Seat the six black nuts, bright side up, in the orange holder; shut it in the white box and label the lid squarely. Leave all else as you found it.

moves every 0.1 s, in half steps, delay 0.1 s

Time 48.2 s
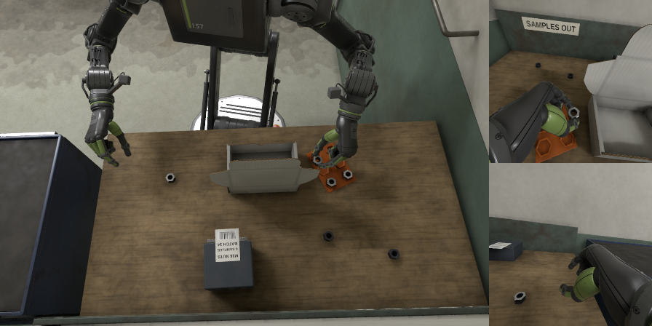C567 R408703343543567439467449421022t515521625i515572625m506543574r490540566l478539560e370715457 L546713341441577477460497592010t515471624i515438625m506455562r490458556l478458551e582713440

L514532501
L502520500
L498512500
hold
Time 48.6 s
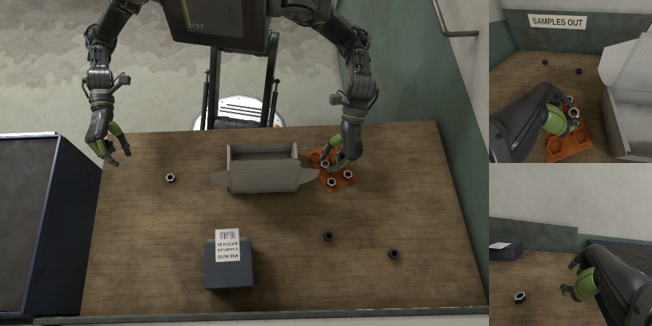C567 R408703343543567439467449421022t515521625i515572625m506543574r490540566l478539560e370715457 L550721342445580475458500591010t515471624i515438625m506455562r490458556l478458551e579714445

hold
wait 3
L496496499
hold
hold
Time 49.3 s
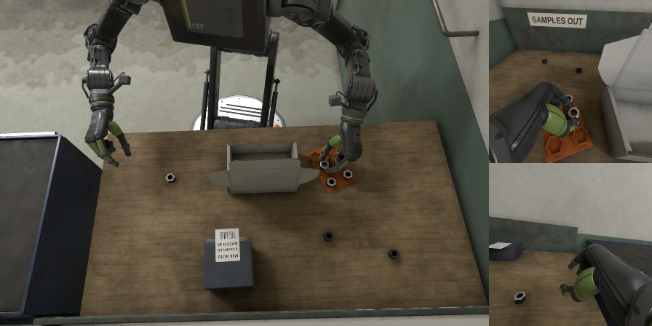C567 R408703343543567439467449421022t515521625i515572625m506543574r490540566l478539560e370715457 L550721342445580475458500591010t515471624i515438625m506455562r490458556l478458551e579714445

hold
L501504496
L501510494
L501512492
L499512494
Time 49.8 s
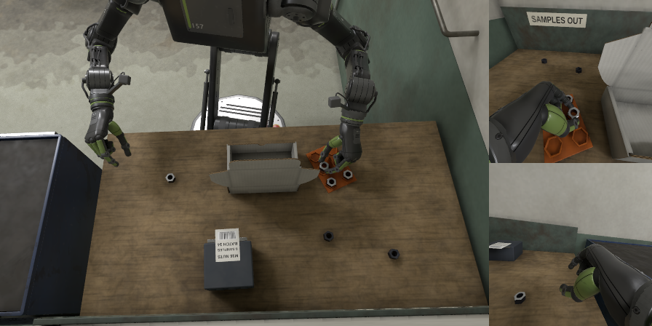C567 R408703343543567439467449421022t515521625i515572625m506543574r490540566l478539560e370715457 L550722341445580475458500591010t515471624i515438625m506455562r490458556l478458551e579715445

L499512496
L500508498
hold
hold
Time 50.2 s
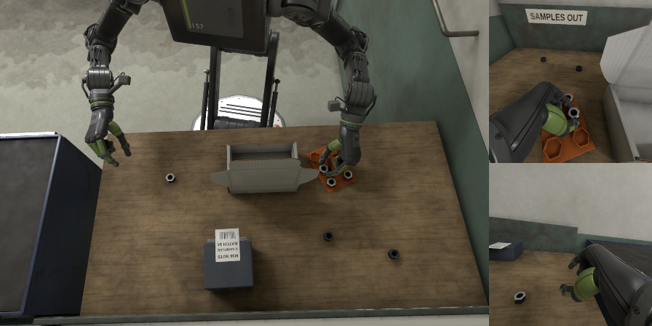C567 R408703343543567439467449421022t515521625i515572625m506543574r490540566l478539560e370715457 L550725340445580475458500591010t515471624i515438625m506455562r490458556l478458551e578715445

Lt501493498i501507498
L500500500500500500500t500501500i500501500
Lt500502500i500498500
Lt500503500i500496500
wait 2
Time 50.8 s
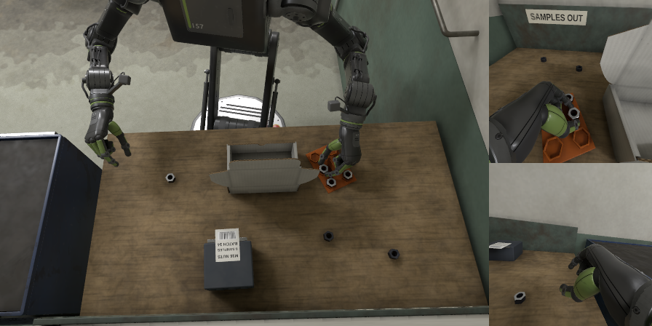C567 R408703343543567439467449421022t515521625i515572625m506543574r490540566l478539560e370715457 L550725340445580475458500591014t515474624i515436625m506455562r490458556l478458551e578715445

Lt500499500
Lt500499500
L498492500
L498480500
L492464499i500499500m500500501r500500501l500500501
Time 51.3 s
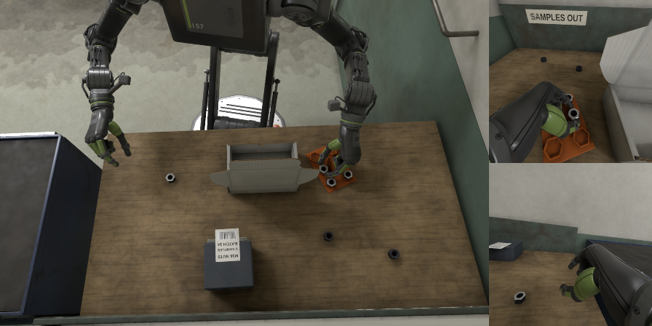C567 R408703343543567439467449421022t515521625i515572625m506543574r490540566l478539560e370715457 L550724340445580475458500591015t515474624i515433625m506455562r490458556l478458551e578715445

L476452500500504498500t500501500i500498500m500501505r500500503l501502503
L451446501501508496500t500504500i500495500m500502507r500501503l501503504
L425446501501512494500m500502507r500502507l500501503
L408450502501516494500m500500506l500500502
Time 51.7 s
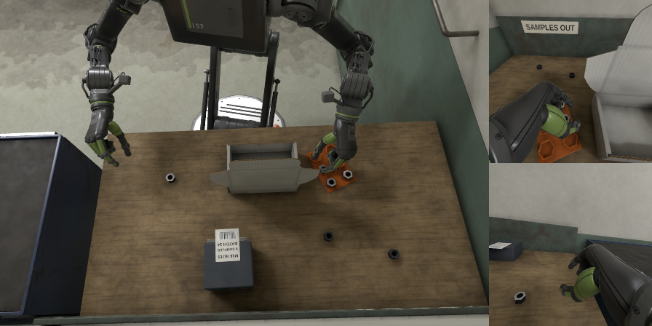C567 R408703343543567439467449421022t515521625i515572625m506543574r490540566l478539560e370715457 L543714340446581477462500592018t515476624i515430625m506456568r490458559l479461554e582714438

L402456505501518496500m500500505r500500504l500500502
L404462505500522498500r500500502
L401468507500524500500r500500502l500500502
L399474508500528502500
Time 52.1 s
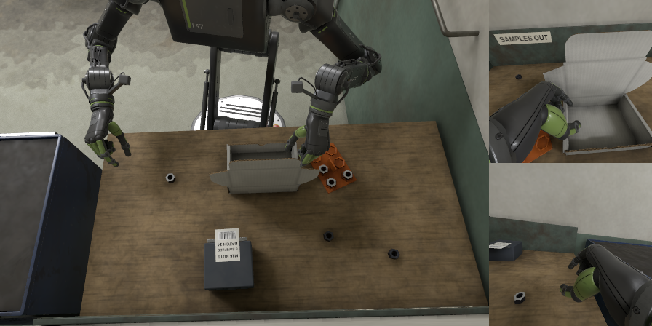C567 R408703343543567439467449421022t515521625i515572625m506543574r490540566l478539560e370715457 L521705341446583486476501597020t515478624i515428625m506457574r490459564l478461556e584711420

L399478508501530504500l500500502
L399478506501530506500
L399478508501530506500
L409482508501528506500l501500501
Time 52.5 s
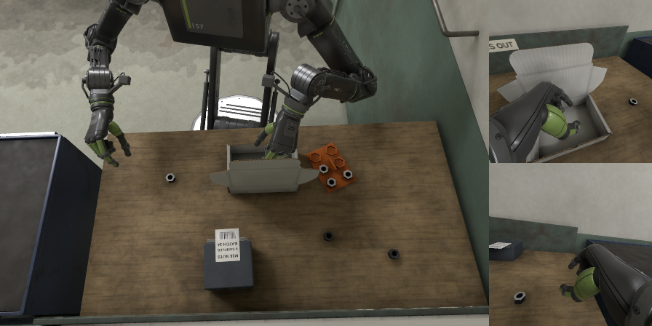C567 R408703343543567439467449421022t515521625i515572625m506543574r490540566l478539560e370715457 L499700343442581498497500600021t515478624i515428625m506457574r490460566l478461558e578711402

L432486506499520504500
L459490505500512502500
hold
hold
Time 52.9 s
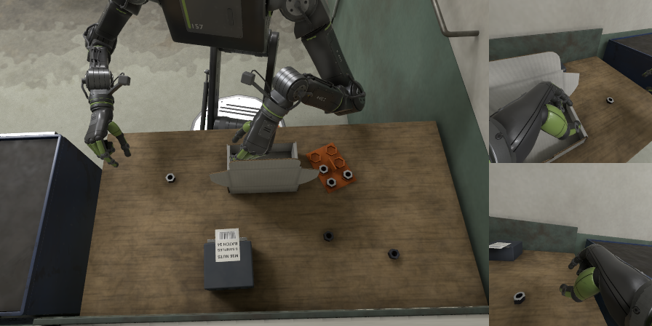C567 R408703343543567439467449421022t515521625i515572625m506543574r490540566l478539560e370715457 L486698344441580506511500599021t515478624i515428625m506457574r490460566l479461559e568712391

L502498500500500502500
hold
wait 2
L502498502
L504500503
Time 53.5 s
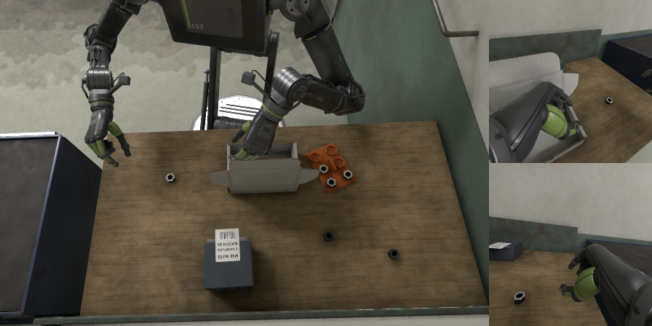C567 R408703343543567439467449421022t515521625i515572625m506543574r490540566l478539560e370715457 L486698344440580507511500599021t515478624i515428625m506457574r490460566l479461559e568712391

hold
L502498502
hold
hold
B499501501
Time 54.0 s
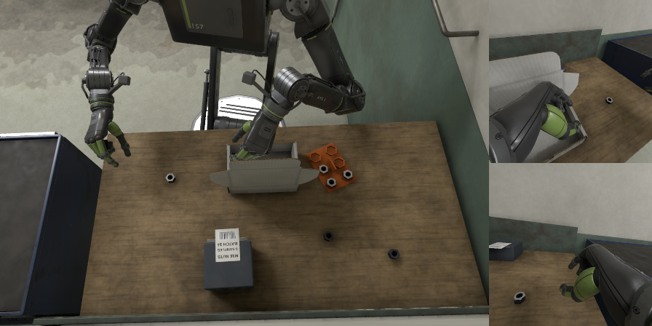C567 R408703343543567439467449421022t515521625i515572625m506543574r490540566l478539560e370715457 L486698344440580506511500599021t515478624i515428625m506457574r490460566l479461559e568712391

B494506508
B483516522
B472527537
B464534546
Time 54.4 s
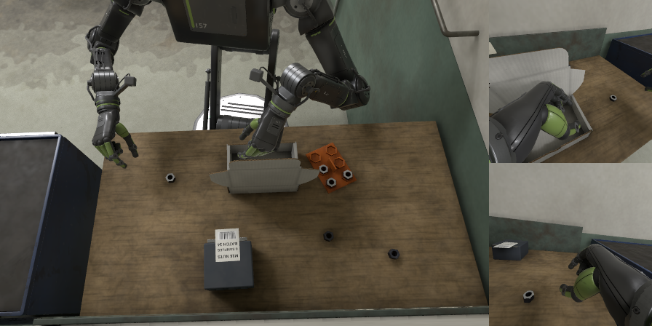C567 R416704343546567442470450419022t515521625i515572625m506543574r490540566l478539560e374715456 L494698348440580504506500600021t515478624i515428625m506457574r490460566l479461559e574712396

B460537549
B462534547
B470527538
B482517524
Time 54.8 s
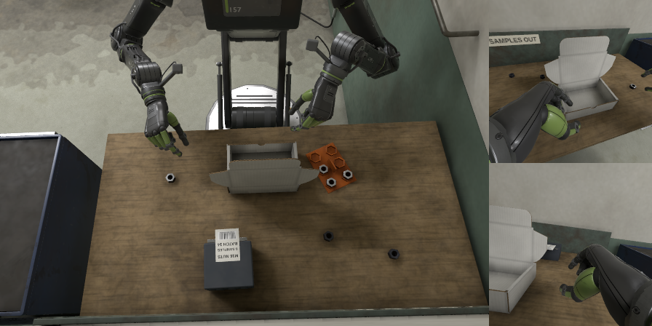C567 R453702351553567448483449416022t515521625i515572625m506543574r490540566l478539560e392715455 L529698367439579495492500600021t515478624i515428625m506457574r490460566l479461559e598712424

B493507510
hold
hold
hold
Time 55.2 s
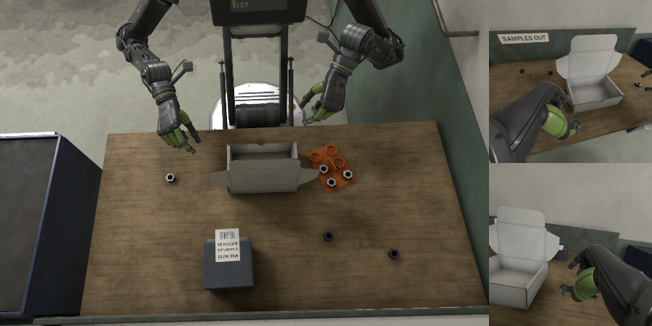C567 R457703351555567450485449415022t515521625i515572625m506543574r490540566l478539560e397715455 L533698370440580493489500599021t515478624i515428625m506457574r490460566l479461559e604712433

hold
hold
hold
hold
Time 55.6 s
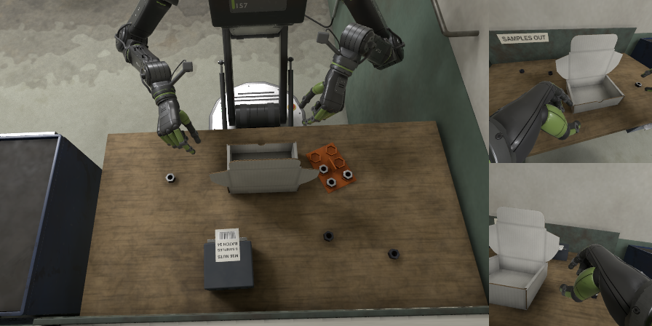C567 R458703352555567450485449415022t515521625i515572625m506543574r490540566l478539560e397715455 L534698370440580493489500599021t515478624i515428625m506457574r490460566l479461559e604712433

hold
E497502
E479512
E451527
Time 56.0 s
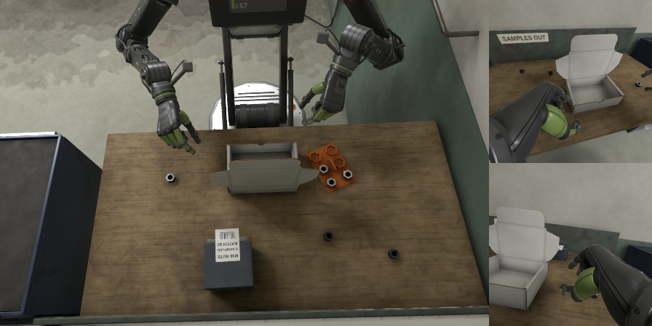C567 R458703351555567450485449415022t515521625i515572625m506543574r490540566l478539560e397715455 L534698370440580493489500599021t515478624i515428625m506457574r490460566l479461559e604712433

E426540
E420543
E438534
hold
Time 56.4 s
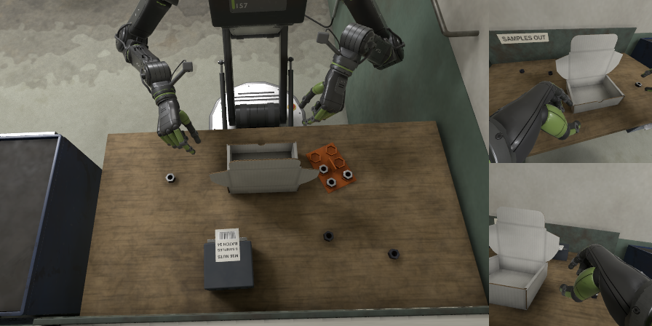C567 R458703352555567450485449415022t515521625i515572625m506543574r490540566l478539560e397715455 L534698370440580493489500599021t515478624i515428625m506457574r490460566l479461559e604712433

hold
hold
hold
hold
hold
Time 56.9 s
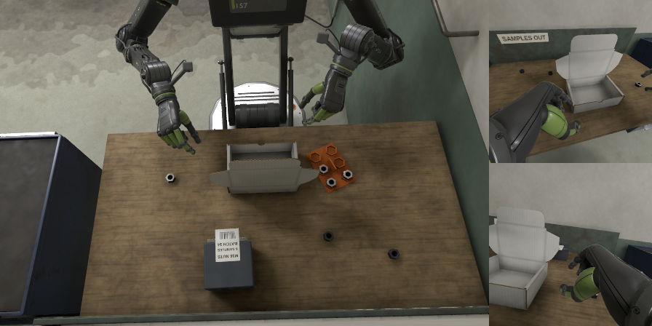C567 R458703352555567450485449415022t515521625i515572625m506543574r490540566l478539560e397715455 L534698370440580493489500599021t515478624i515428625m506457574r490460566l479461559e604712433

R500494500 L498498500
R496478498506508504500 L480500494506500496500
R490456496514518506500 L458502485512500492500
R482432492522528510500 L430504473518498486500
R476418490526532512500 L411504467524498482500
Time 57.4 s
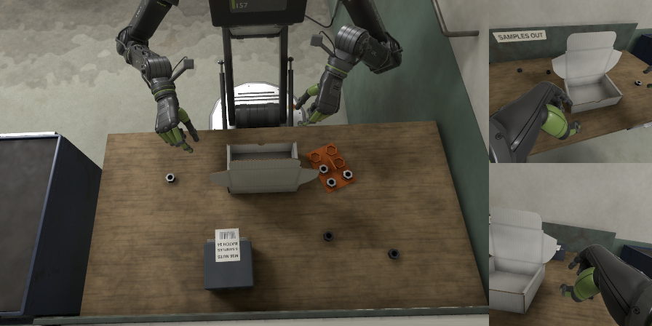C567 R457699351550571450481453414022t515521625i515572625m506543574r490540566l478539560e398715449 L529698369442582497489496599021t515478624i515428625m506457574r490460566l479461559e600711426

R470424492528526510500 L401504466524500482500e418452393
R462446495530514506500 L401506466520500484500e438434405
R454476501528494500500 L403510468514500488500e433446429
R448504505526476494500 L402514470510500492500e429460449
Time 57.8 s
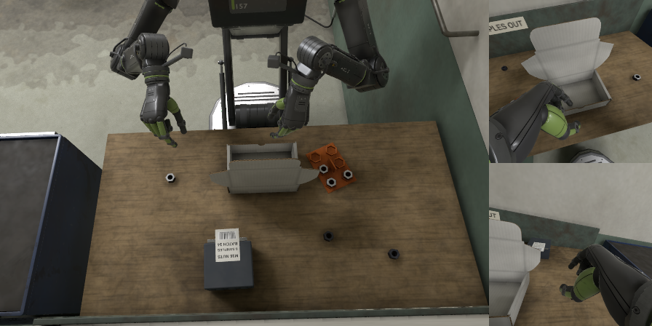C567 R450685349536584459468469410022t515521625i515572625m506543574r490540566l478539560e399707426 L509700361453587512487480597021t515478624i515428625m506457574r490460566l479461559e583702404

R444528507524462488500 L402518472502500498500e445458459
R442542507522456484500 L404522470496500504500e456466469
R442546505520454482500 L408524471490502510500e450488483
R446544505520454480500 L410526471486502512500e444508497
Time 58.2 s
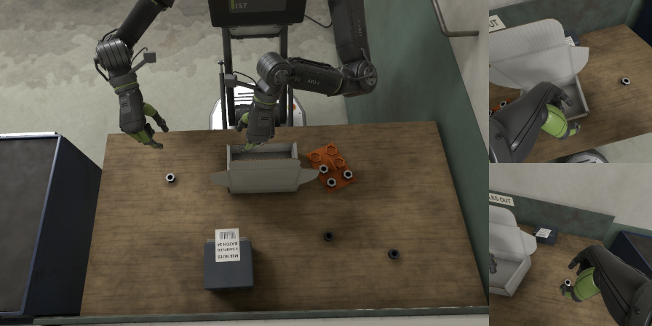C567 R438690351549586485491488401022t515521625i515572625m506543574r490540566l478539560e391702433 L487704354456589515487477596021t515478624i515428625m506457574r490460566l479461559e570693394

R458532505516462484500 L410528473486502514500e440512503
R472520506510474490500 L408528472486504514500
R488512506504486494500 L410528473484504514500e442502501
R498502504502494498500 L410528475484502512500e448480491
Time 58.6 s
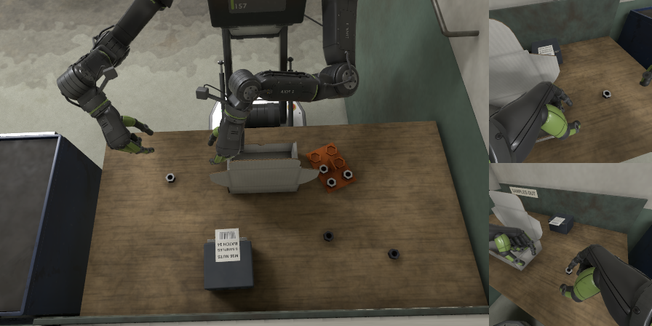C567 R428697352559580510518499402022t515521625i515572625m506543574r490540566l478539560e389701434 L467711347450586508491486599021t515478624i515428625m506457574r490460566l479461559e557694393

L408528475486502514500e446462485
L410526473486502514500e442458489
L428522477488502512500e448466495
L450516485492502508500e458476499
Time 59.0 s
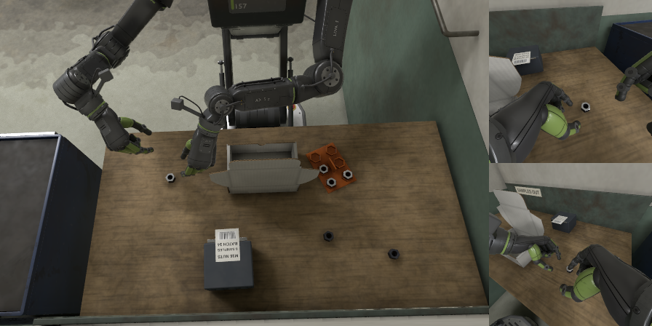C567 R428698352559579512520500402022t515521625i515572625m506543574r490540566l478539560e389701433 L446717340443582499493496600021t515478624i515428625m506457574r490460566l479461559e545687391

L476506494496500506500e476490502
L494500500e490498502
hold
hold
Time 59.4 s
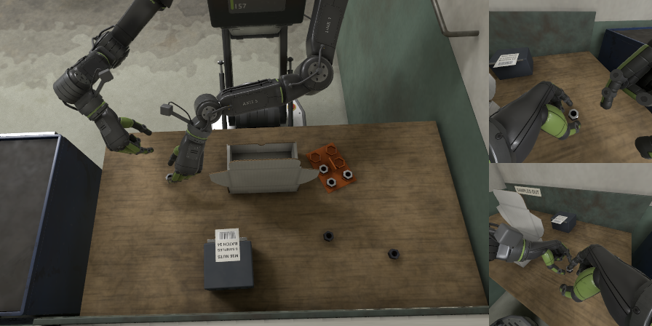C567 R428698352559579512520500402022t515521625i515572625m506543574r490540566l478539560e389701433 L439719337440580497494500600021t515478624i515428625m506457574r490460566l479461559e539684391

hold
hold
hold
R504498504
hold
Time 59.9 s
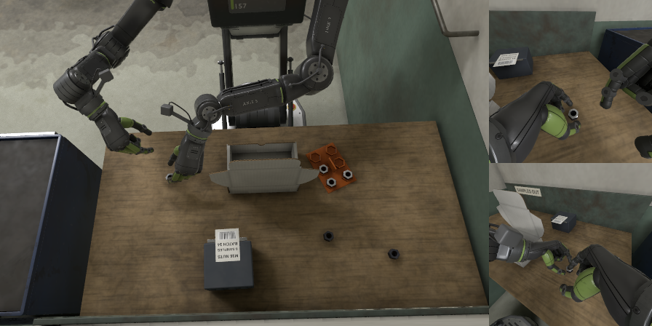C567 R428698352559579512520500402022t515521625i515572625m506543574r490540566l478539560e389701433 L439720338440580497494500600021t515478624i515428625m506457574r490460566l479461559e539684391

hold
hold
Le494508504
L502496502e490526514
Le484542524
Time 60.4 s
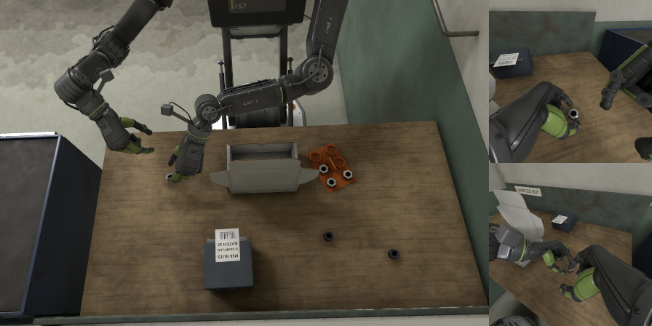C567 R428698352559579512520500402022t515521625i515572625m506543574r490540566l478539560e389701434 L439720337440580497494500600021t515478624i515428625m506457574r490460566l479461559e539684391

L500496502e480544528
L502498502498500500500e478542530
L502496502e475538532
Le475534532
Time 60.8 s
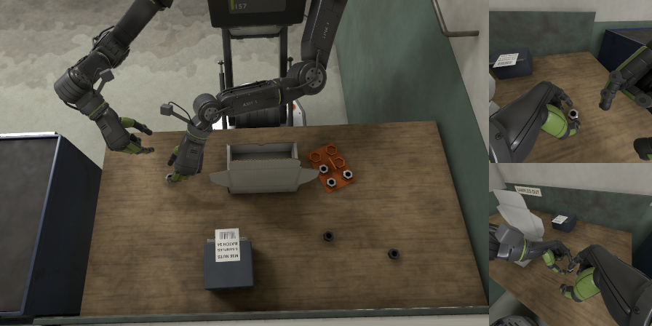C567 R428698352559579512520500402022t515521625i515572625m506543574r490540566l478539560e389701434 L439719338440580497494500600021t515478624i515428625m506457574r490460566l479461559e536694397

hold
hold
L502498500
L500506498
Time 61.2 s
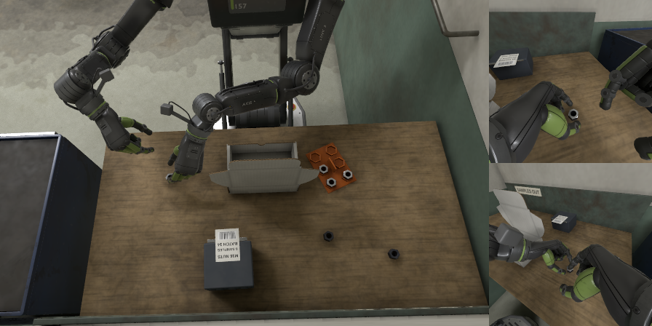C567 R428698352559579512520500402022t515521625i515572625m506543574r490540566l478539560e389701434 L439719338440580496494500600021t515478624i515428625m506457574r490460566l479461559e533698400

L498514494e494492498
L496524492e496486492
L496526490t500496500i499504500e498484490
L500520492e498488492
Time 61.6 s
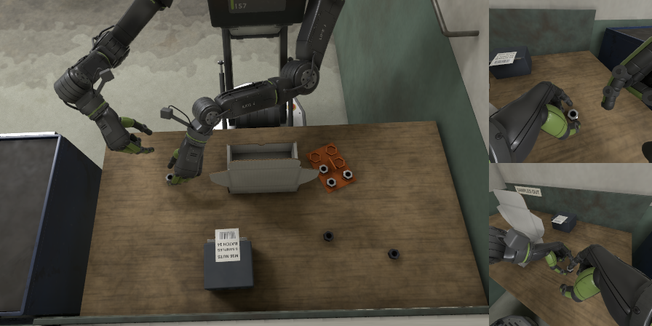C567 R428698352559580512520500402022t515521625i515572625m506543574r490540566l478539560e389701434 L438723336440580496494500600021t515478624i515428625m506457574r490460566l479461559e533697400

L502512498i500504500e500490494
Lt500497501i500505500e502490494
L502498502i500505500
Lt500497500i500505500e500488492
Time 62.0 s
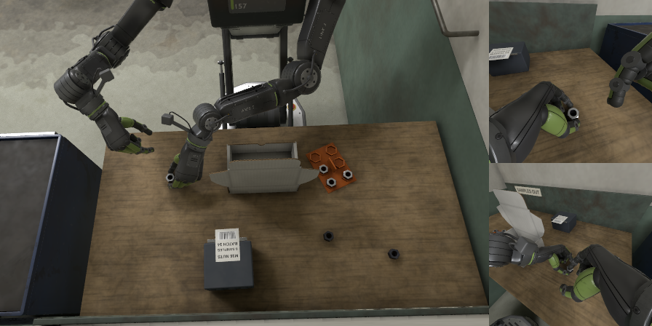C567 R428698352559579512520500402022t515521625i515572625m506543574r490540566l478539560e389701434 L438727335440580496494500600015t515474624i515432625m506457574r490460566l479461559e533695398

Lt500495500i501505500
L502500502t500499500i500501500e502488492
L502498502t500494498i501505498e502486492
L502486502t500489497i501511497m500500497r500500497l500500498e504480488
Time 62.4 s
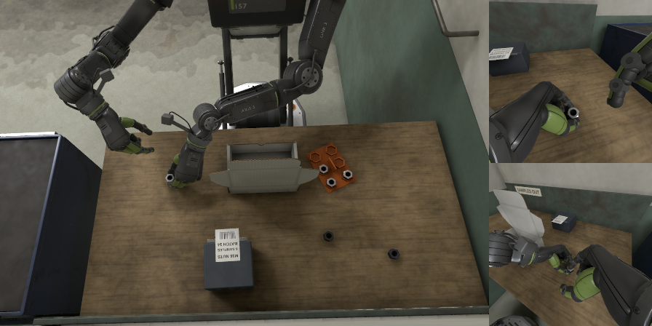C567 R428698352559579512520500402022t515521625i515572625m506543574r490540566l478539560e389701434 L438726335440580496494500600011t515472625i515436626m506457574r490460566l479461559e534693397

L506468504t500486496i502515495e510472482
L528452510504496504500t501491498i501510498m500500497l501500497e536468473
L554444517510490508500t501494499i501505499m500500497r500500497e567464467
L578444523514484512500i501506498m500500497l500500498e584480475
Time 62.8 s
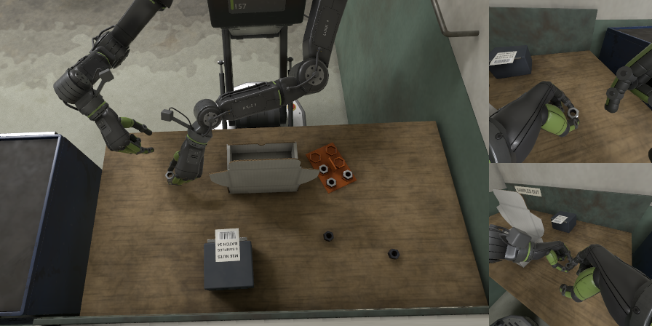C567 R428698352560579512520500402022t515521625i515572625m506543574r490540566l478539560e389701434 L440721335439579496492499600009t515471624i515437625m507457571r490460563l479461557e539687392

L592444529516482514500t501492498i501508498m500500497r500500497l500500498e590500489
L596444532518482516500t501490497i501509497m500500497r500500497l500500498e590508499
L595446532518482516500t502488497i502510497m500500497l500499498e586506503
L596446530518480516500t502488497i502512496m500500497r500499497l500499498e582504507
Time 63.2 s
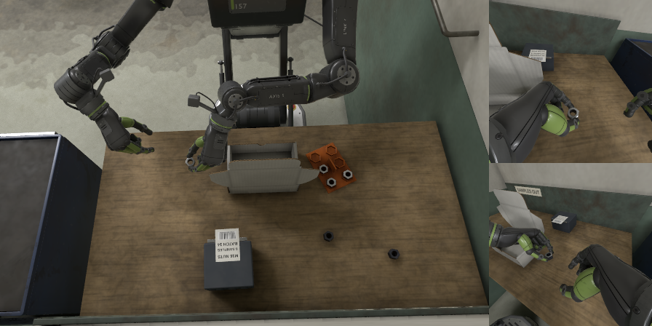C567 R428698352559580512520500402022t515521625i515572625m506543574r490540566l478539560e389701434 L458709341432573496480487597010t515471624i515437625m507456568r491460560l479461555e558686389

L598446530518480516500t502486497i502513496m500500497l500499498e580502511
L596444530516482516500m500499498l500499498e576498515
L598444532516482514500t501486496m500499498r499499499e574496519
L596446532518482514500r499499499l500499499e572494521
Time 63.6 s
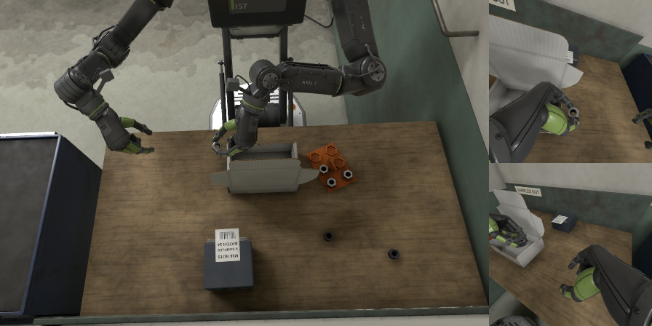C567 R428698352559579512520500402022t515521625i515572625m506543574r490540566l478539560e389701434 L478697347424565494469472591009t515471624i515437625m507456564r491459557l479459552e576686392

L596448530518482514500e572492523
L594456526514484512500e568490527
L592466523510486508500r500499499e567492533
L588482519506488504500e563492537
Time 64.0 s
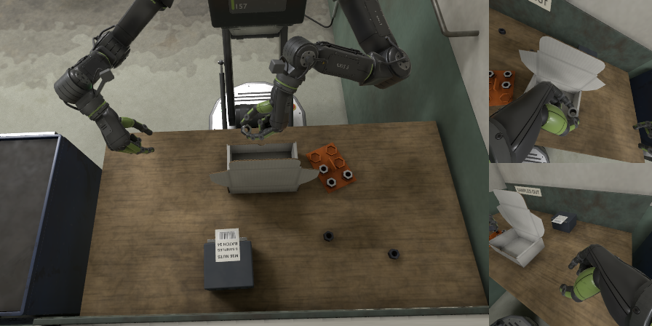C567 R428698352559579512520500402022t515521625i515572625m506543574r490540566l478539560e389701434 L498686353419558490461459582009t515471624i515437625m507455563r490458556l478458551e592685397

L584496513502492498500e565492541
L580510507496496492500t501489497i502511497
L578526503492500488500t501494498i501507498r500499500
L574542497488504484500t501495499i501505499m500500501
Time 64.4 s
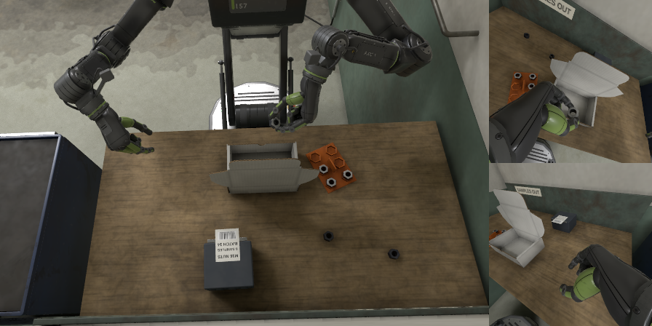C567 R428698352559579512520500402022t515521625i515572625m506543574r490540566l478539560e389701434 L516686356420559486455458579009t515471624i515437625m507455563r490457556l478458551e606683406

L570556493484508478500r500500501l500500501
L566568491480510474500i501506498
L564574489478510470500t501492498i501508497
L564578487476512470500t501491497i501510497
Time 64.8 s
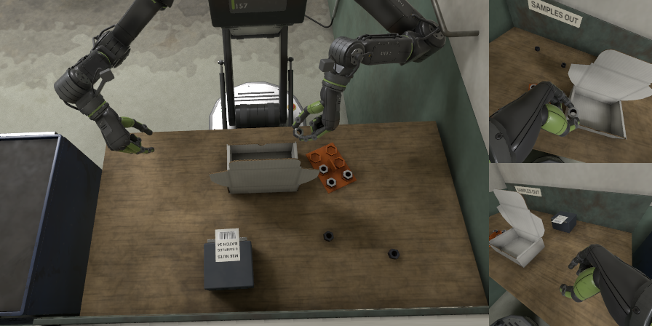C567 R428698352559579512520500402022t515521625i515572625m506543574r490540566l478539560e389701434 L532698354430569482454475585010t516471624i516436625m507455564r490457557l478458552e618684419

L558576487478512472500t501489497i501510497m500500499r500500499l501500499
L544568493484508480500t501488497i502512497e517502536
L528556496490504488500t501487496i502513496e508504522
L512538498
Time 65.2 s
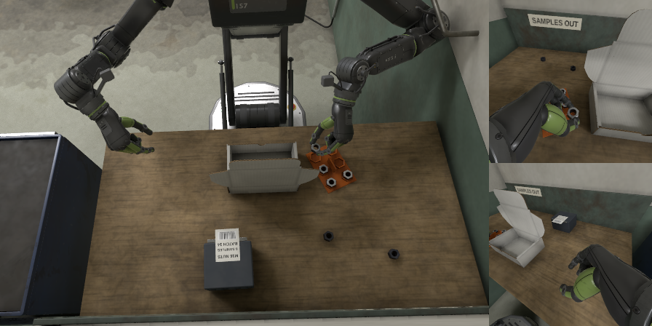C567 R428698352559580512520500402022t515521625i515572625m506543574r490540566l478539560e389701434 L544715351443579476458497591010t516471624i515437625m507455563r490457556l478458551e624685430

L504526500498500498500t501489497i502511497
L500510502t501494499i501507498
Lt501495499i501505499m500500501l500500501
Lt500495499r500500501
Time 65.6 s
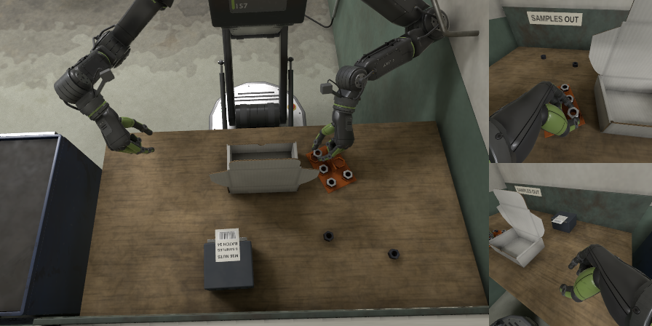C567 R428698352559580512520500402022t515521625i515572625m506543574r490540566l478539560e389701434 L546722351445580475459500591010t516471624i516437625m507455563r490458556l479458551e624687432

Lm500500502l500501501
hold
hold
L498502500
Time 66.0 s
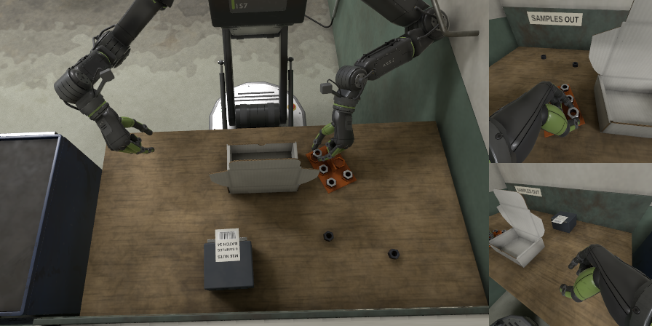C567 R428698352559580512520500402022t515521625i515572625m506543574r490540566l478539560e389701434 L546722351445580475459500591011t515472624i516436625m507455564r490458557l478459552e624687432

L496506498502500500500
L498508498
L500506498500500500500
L500504500
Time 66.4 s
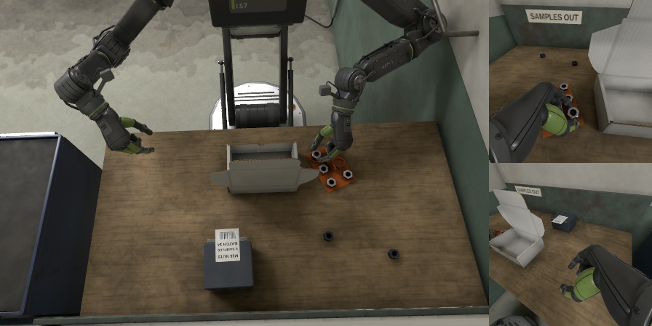C567 R428698352559580512520500402022t515521625i515572625m506543574r490540566l478539560e389701434 L545723350445580476459499591011t515472624i516436625m507455565r490458557l478459552e623688431

L500502502
L500502502t501493499i500507498r500500501l501500501
Lt502492498i501508497r499500500l501500500
Lt501491498i501509497m500500499l500499499
